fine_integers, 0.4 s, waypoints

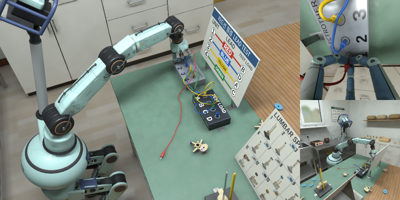R 680 182 72, 18 10 -98, -74 66 -7, 6, tips 0 -15 133, 4 4 138, -10 8 133. Base. Camera 178 -1123 1322, 15 65 -74, 94 -32 -10
68044,18217,7203,-12085,26766,223,632,0,-1462,13278,449,392,13845,-1018,793,13253,0,0,0

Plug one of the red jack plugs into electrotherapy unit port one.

67921,18154,7058,-12087,26768,228,0,0,-618,12735,96,114,13654,-216,-159,12451,7,1,-1
